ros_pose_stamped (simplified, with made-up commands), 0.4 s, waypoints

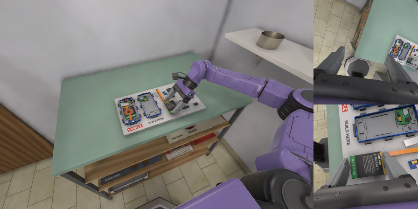R 504 -262 41, 0 61 -80, 100 0 0, 77. L 506 339 384, 28 -18 -94, 17 -96 23, 94. Base. Head -22 48. Camera 123 -30 529, 62 -25 -74, -37 -93 0
right_pose: {position: {x: 0.5040, y: -0.2619, z: 0.0412}, orientation: {x: -0.669, y: -0.671, z: -0.225, w: 0.226}}
right_gripper: {position: 0.0772}
left_pose: {position: {x: 0.5065, y: 0.3387, z: 0.3842}, orientation: {x: 0.981, y: 0.102, z: 0.131, w: 0.104}}
left_gripper: {position: 0.0940}
base: {forward: 0.0000, left: 0.0000, turn_left: 0.000}
head: {pan: -0.384, tilt: 0.836}

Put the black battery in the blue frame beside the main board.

right_pose: {position: {x: 0.5242, y: -0.2231, z: 0.0568}, orientation: {x: -0.669, y: -0.671, z: -0.225, w: 0.226}}
right_gripper: {position: 0.0743}
left_pose: {position: {x: 0.5064, y: 0.3389, z: 0.3843}, orientation: {x: 0.981, y: 0.102, z: 0.131, w: 0.104}}
